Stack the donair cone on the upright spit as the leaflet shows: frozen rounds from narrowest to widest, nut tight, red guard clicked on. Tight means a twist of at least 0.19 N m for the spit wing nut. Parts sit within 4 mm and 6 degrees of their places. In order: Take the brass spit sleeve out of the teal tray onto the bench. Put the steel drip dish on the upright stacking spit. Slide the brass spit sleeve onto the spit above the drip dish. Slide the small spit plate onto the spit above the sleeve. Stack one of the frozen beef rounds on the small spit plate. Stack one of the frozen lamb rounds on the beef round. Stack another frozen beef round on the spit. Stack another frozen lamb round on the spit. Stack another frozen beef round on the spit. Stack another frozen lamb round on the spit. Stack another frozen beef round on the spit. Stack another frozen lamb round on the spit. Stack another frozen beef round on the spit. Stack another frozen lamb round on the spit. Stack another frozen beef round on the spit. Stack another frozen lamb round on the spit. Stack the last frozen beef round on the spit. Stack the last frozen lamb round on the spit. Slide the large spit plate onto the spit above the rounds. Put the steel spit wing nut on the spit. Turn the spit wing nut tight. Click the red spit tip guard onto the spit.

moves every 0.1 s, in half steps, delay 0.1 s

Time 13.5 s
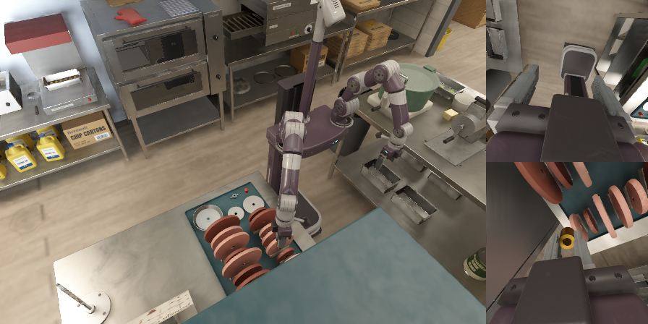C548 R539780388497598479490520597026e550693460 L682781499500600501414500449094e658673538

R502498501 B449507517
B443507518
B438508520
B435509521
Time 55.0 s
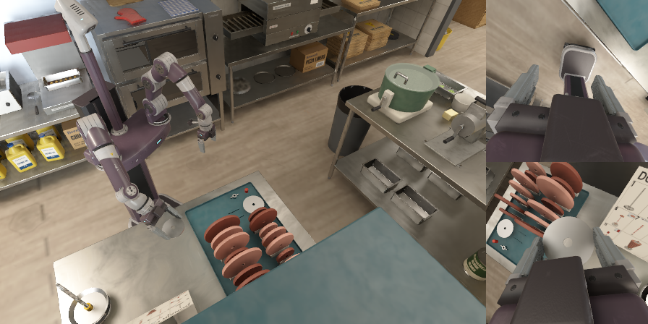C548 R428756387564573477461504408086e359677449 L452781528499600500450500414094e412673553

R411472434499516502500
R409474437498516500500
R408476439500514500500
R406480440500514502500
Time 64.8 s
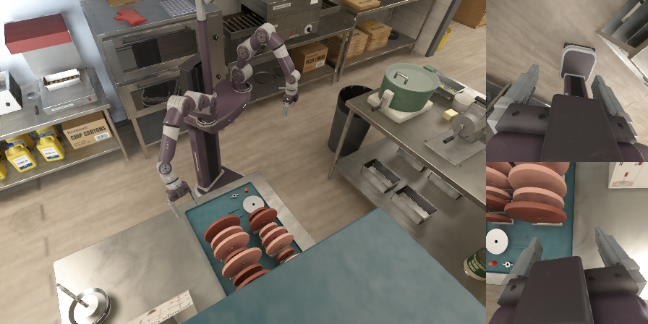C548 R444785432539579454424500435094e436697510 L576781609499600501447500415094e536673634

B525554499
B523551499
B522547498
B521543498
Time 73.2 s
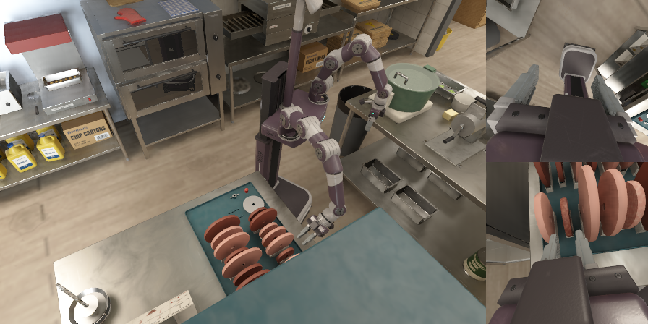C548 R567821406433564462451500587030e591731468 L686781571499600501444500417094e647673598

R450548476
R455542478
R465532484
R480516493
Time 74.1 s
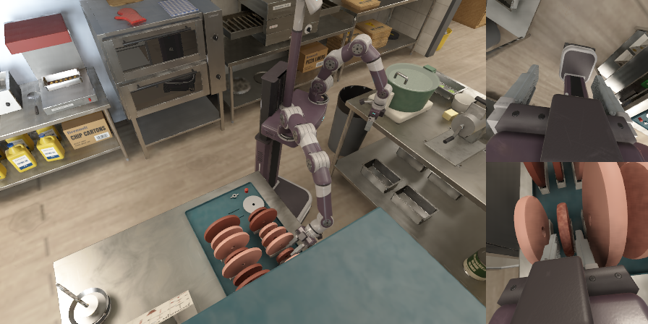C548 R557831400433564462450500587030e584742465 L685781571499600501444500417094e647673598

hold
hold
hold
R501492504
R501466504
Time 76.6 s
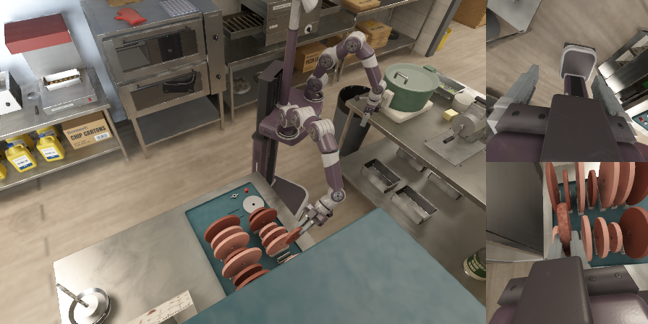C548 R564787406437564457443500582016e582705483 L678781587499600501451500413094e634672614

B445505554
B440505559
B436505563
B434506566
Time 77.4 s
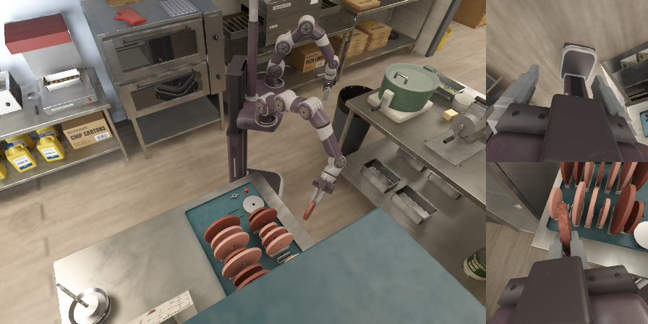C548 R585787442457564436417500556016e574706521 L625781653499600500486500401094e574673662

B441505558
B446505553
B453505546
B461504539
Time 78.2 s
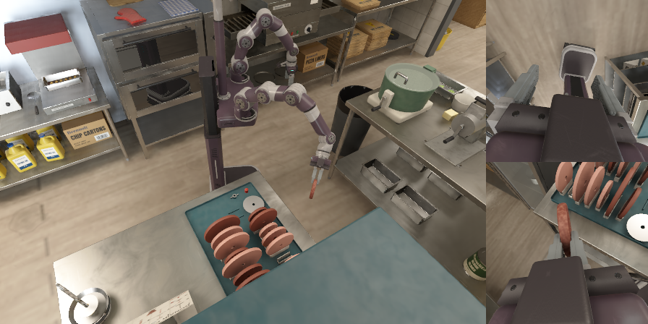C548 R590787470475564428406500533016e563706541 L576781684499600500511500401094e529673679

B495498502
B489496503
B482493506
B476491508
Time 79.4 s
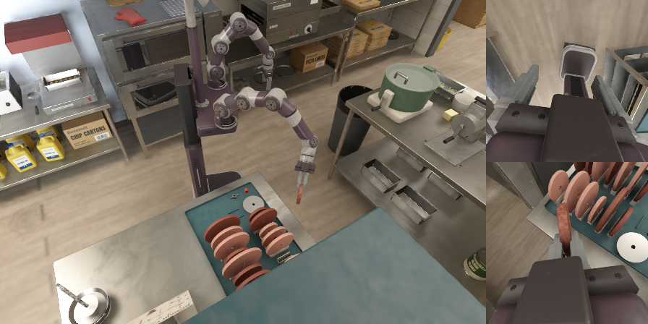C548 R570787460481564426403500524016e535706529 L536781672499600500520500402094e489673663

B436475522
B435474522
B434473523
B433473523
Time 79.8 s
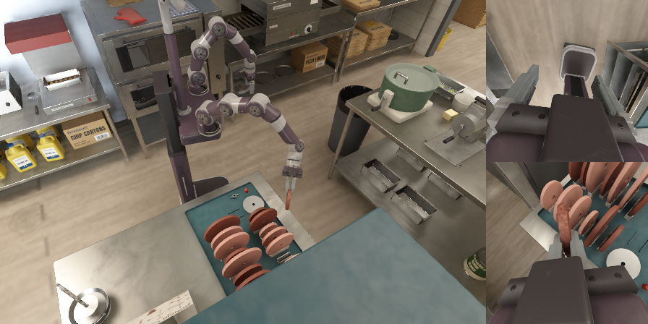C548 R553787451487564425401500517016e510706515 L503781659499600500528500404094e454673645

B433474523
B435474523
B436474522
B438475521
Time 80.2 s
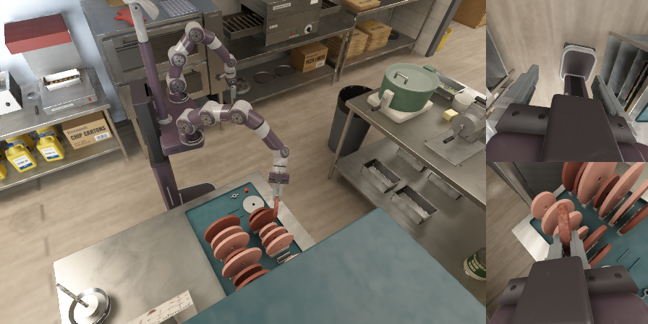C548 R539787442492564424401500511016e496706506 L477781647499600500534500406094e432673632

B440476521
B443478520
B447479518
B452481516
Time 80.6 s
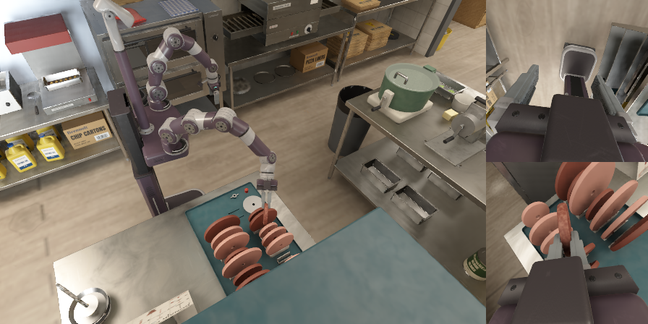C548 R525787431497565424400500504016e475706490 L448781631499600500540500408094e402673611

B456483515
B461485514
B467487512
B473489509
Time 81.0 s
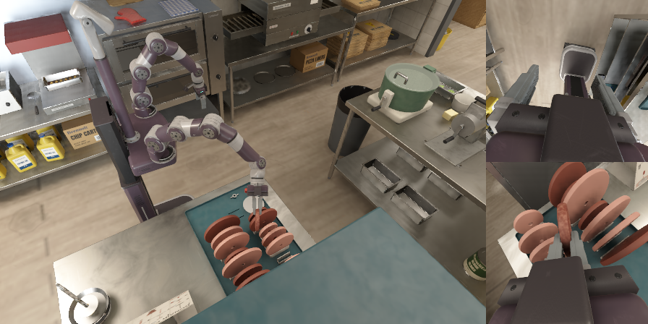C548 R516787424501565424400500499016e464706481 L430781620499600500544500410094e386673599

B479492507
B485495505
B491497503
hold
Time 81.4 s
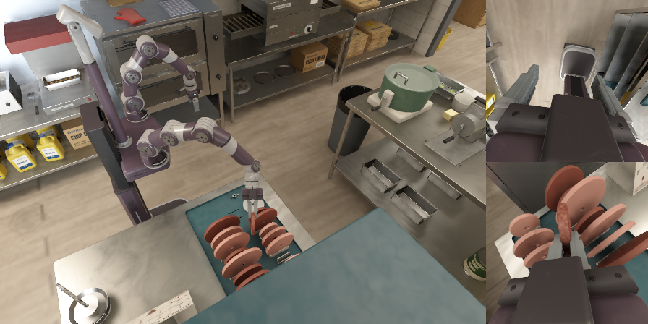C548 R512787420502565424400500497016e460706477 L422781615499600500546500411094e380673594

hold
hold
hold
hold
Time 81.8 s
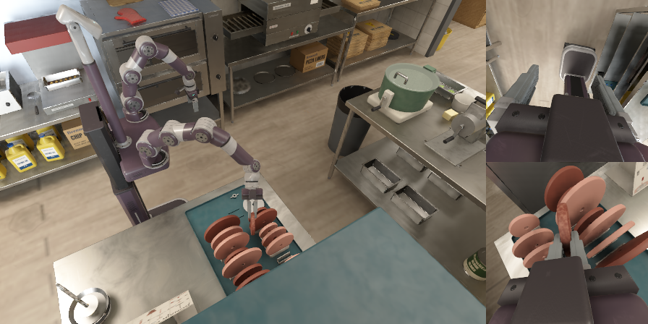C548 R512787420502564424400500497016e460706477 L422781615499600500546500411094e380673594

R472482478496508493500
R447466456490518486500
R432458443490524484500
R424456437489526482500
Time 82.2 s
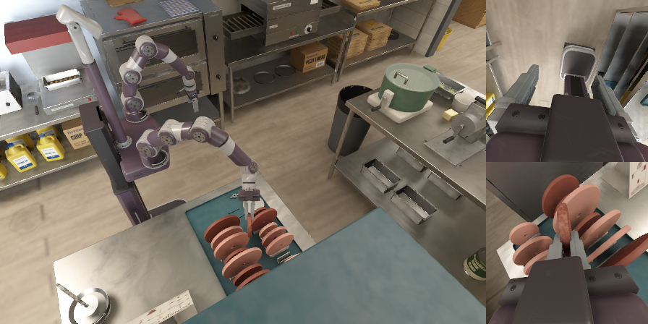C548 R505783414500561421400507506016e455701473 L422781615499600500546500411094e380673594

R421456436487526481500
R420456436485528481500
R418458438485528483500
R417460441485528483500
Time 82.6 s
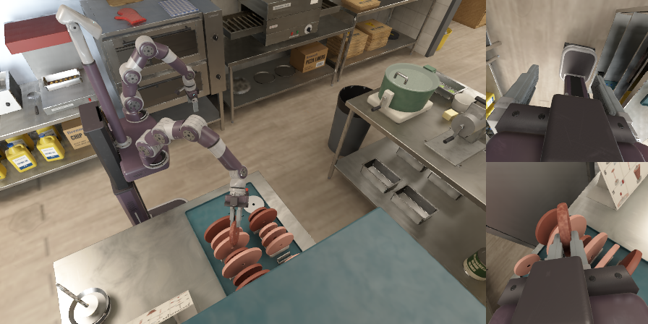C548 R490775401493555417405521522016e450695468 L422781615499600500546500411094e380673594

R415460441485528481500
R411462442483528482500
R409464443483526482500
R409466445483526482500
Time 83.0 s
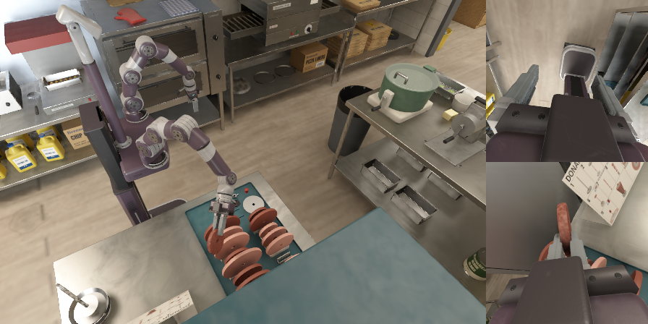C548 R470767386481547414416538539016e440690461 L422781615499600500546500411094e380673594

R408466447483528484500
R407470450481528484500
R405472452481526482500
R402472455481526482500
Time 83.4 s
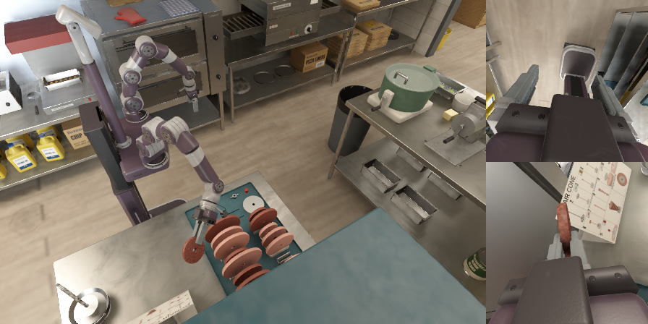C548 R453761375471540413429552548016e434688456 L422781615499600500546500411094e380673594

R400472456480526485500
R400476458480526485500
R401478459480526485500
R399478462478524485500
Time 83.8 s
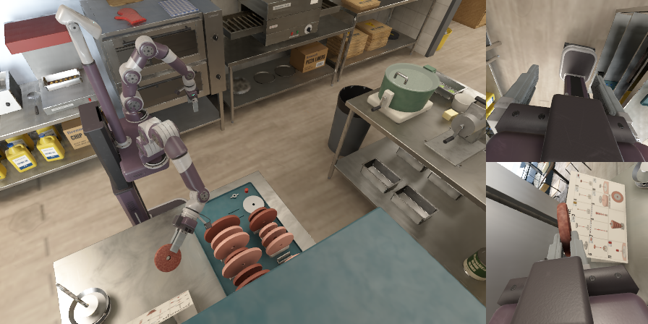C548 R429756364457531415449569551016e424687449 L422781615499600500546500411094e380673594

R398480464478524485500
R396482467478524485500
R395484469476522488500
R396486471476522488500
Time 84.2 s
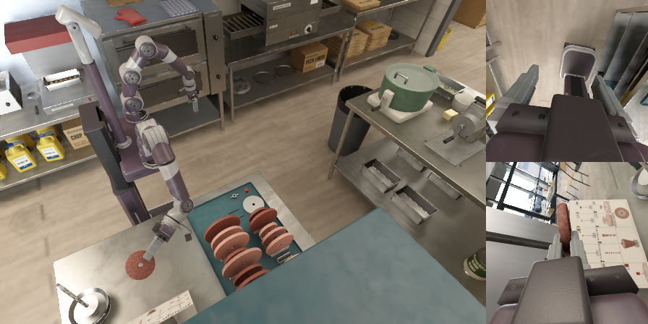C548 R407752356446523419467582546016e416689443 L422781615499600500546500411094e380673594

R396488473476522488500
R395488476476522488500
R393492478474520488500
R394492480475520490500
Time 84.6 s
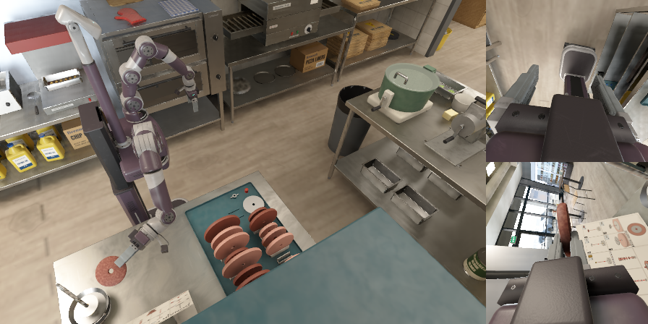C548 R384750349435516426482592535016e407692436 L422781615499600500546500411094e380673594

R392494482475518490500
R393496486475518490500
R394498488473516492500
R394500490473516492500
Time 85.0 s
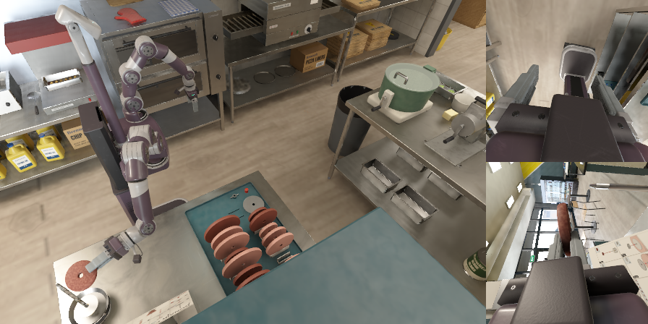C548 R361749345426508433493598519016e397698431 L422781615499600500546500411094e380673594

R397506492475516492500
R405512493478514493500
R439530497484508496500
R476544502
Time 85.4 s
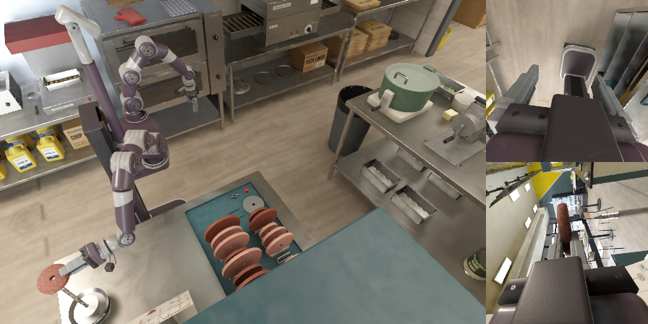C548 R340752342419501441500600502016e388706425 L421781615499600500546500411094e380673594

R497530503496500501500
R501508504498500500500
R501498504
hold
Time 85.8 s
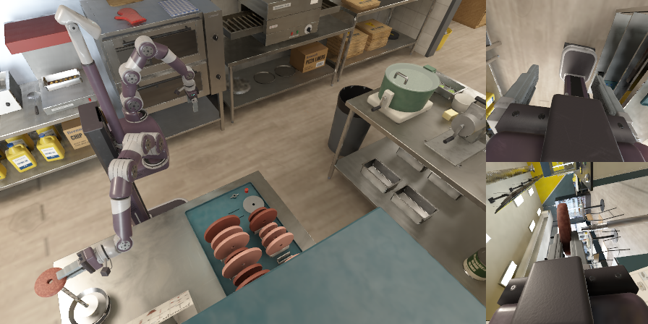C548 R338757342419500442500600500016e388709424 L422781615499600500546500411094e380673594

hold
hold
R503498503
hold
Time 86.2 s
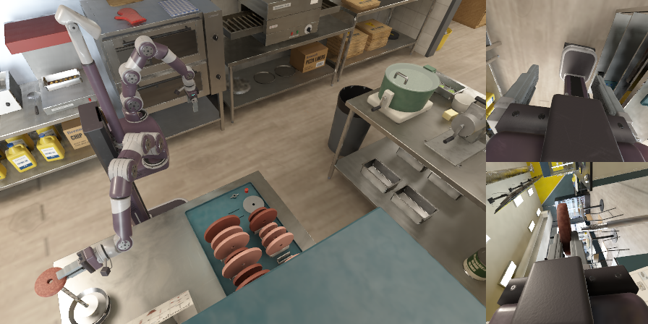C548 R338757342419500442500600500016e388709424 L422781615499600500546500411094e380673594

hold
hold
R503514505
R504532507498500500500
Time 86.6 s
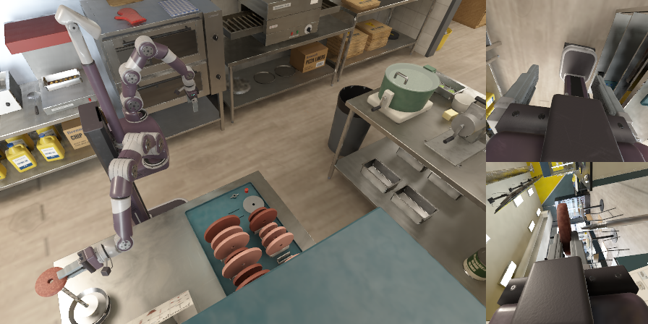C548 R339759343419501442500600500016e388710424 L422781615499600500546500411094e380673594

R503542505
R503548503
R501568504
R501590504
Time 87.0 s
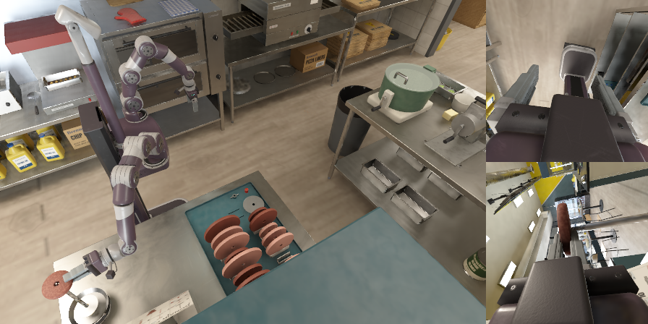C548 R339768343419500442500600499016e388716422 L422781615499600500546500411094e380673594

R501602504
R501606504
R501606504
R500604506
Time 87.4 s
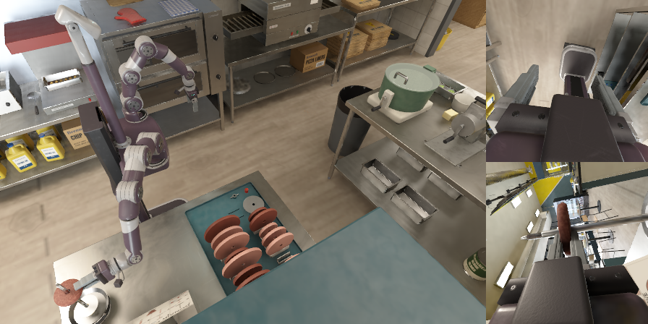C548 R339794343418500442500600499016e388740417 L422781615499600500546500411094e380673594

R501604506
R501602506501498498500
R502588508503498495500
R500570508506500490500
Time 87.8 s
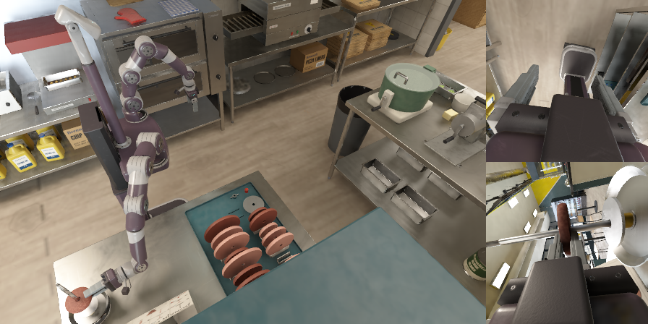C548 R339816343419501441501600500016e388761419 L422781614499600500546500411094e380673594

R500556508511500487500
R502544508511500487500
R502526508508502490500
hold
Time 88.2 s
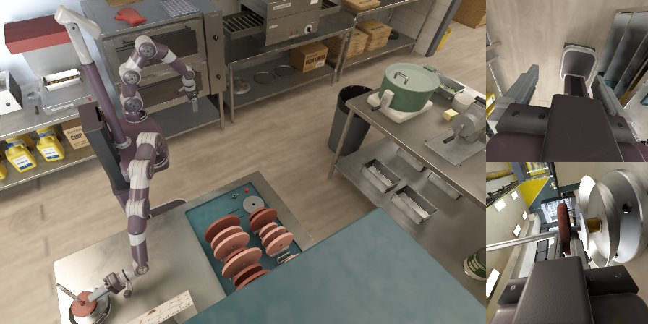C548 R339826342420511441510599506016e388766420 L421781615499600500546500411094e380673594

hold
R502500510502500500510
R502500510502500500506
R501496506500502500500
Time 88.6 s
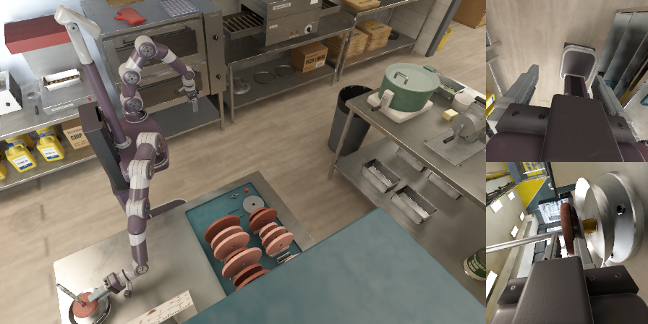C548 R339826343420512441510599507022e388765419 L421781615499600500546500411094e380673594

hold
R503496503
R520496515e513484495
R541494531500500500508e526468489
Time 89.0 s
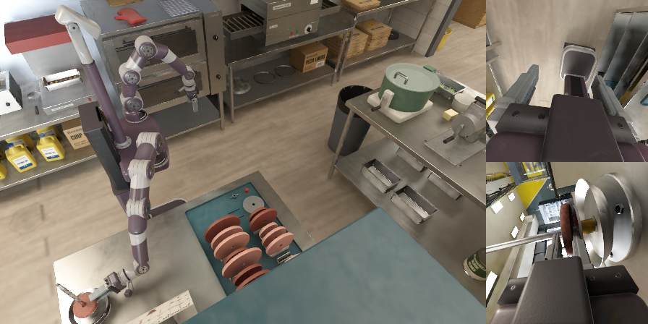C548 R341826345420512442511599507022e389764419 L421781615499600500546500411094e380673594

R558478541e537454492 Le500502500
R567464545501496504500
R564458531505488511500
R555460515509478518500
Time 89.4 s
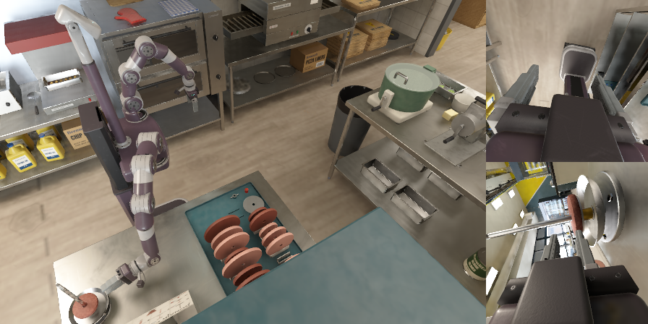C548 R355820353422511438507599509030e397753418 L422781615499600500546500411094e380673594

R549464504510474522500
R546468501508472525500
R545468499508472525500
R547468498510472524500
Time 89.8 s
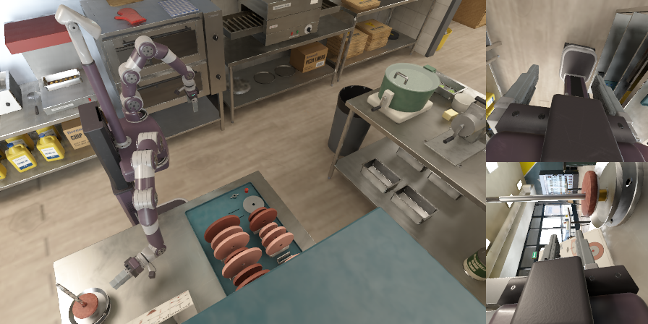C548 R365813353435503424487598516030e400747419 L422781615499600500546500411094e380673594

R548468500510472524500
R546468503508472525500
R546470503507472527500
R548472502507472527500
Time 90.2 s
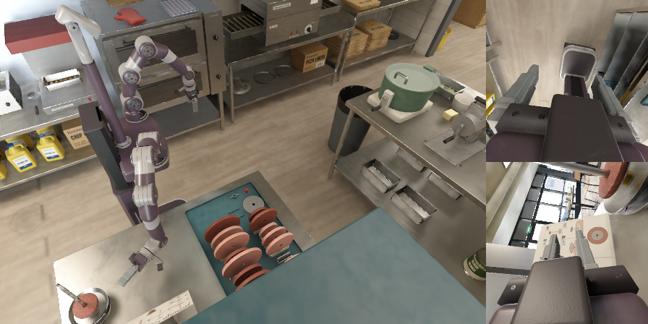C548 R375806353452498412465592518030e401742420 L422781615499600500546500411094e380673594

R549472504505474528500
R547470505503474528500
R549472506504474530500
R547474506504476530500
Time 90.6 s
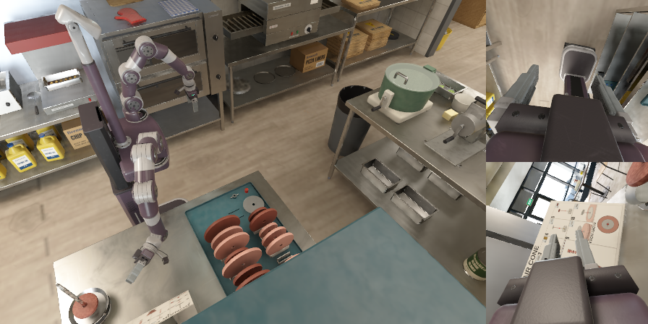C548 R385801354468494405446583513030e402739421 L422781615499600500546500411094e380673594

R547474506502476531500
R547476506500476531500
R548476508498476532500
R548478508498476532500
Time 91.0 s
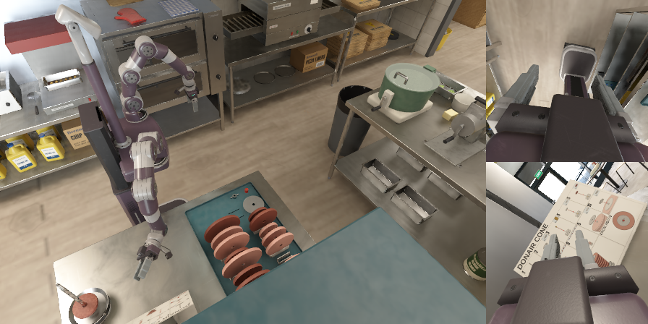C548 R395796355487490401427568504030e402735422 L422781615499600500546500411094e380673594

R548478510498476532500
R546478511496478532500
R546480511496478532500
R546480511494478533500
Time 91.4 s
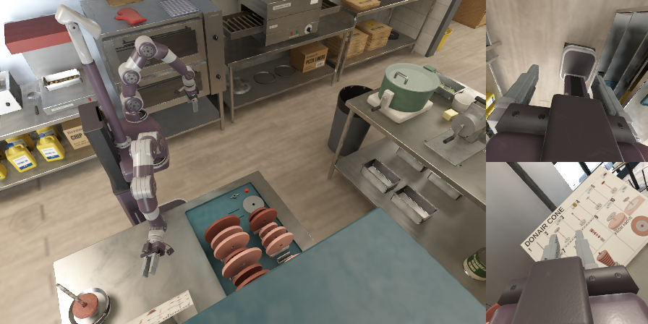C548 R407792357508488401412545488030e401732422 L422781615499600500546500411094e380673594

R547482513494478533500
R547482513492478533500
R545482513492480533500
R545484515491480531500
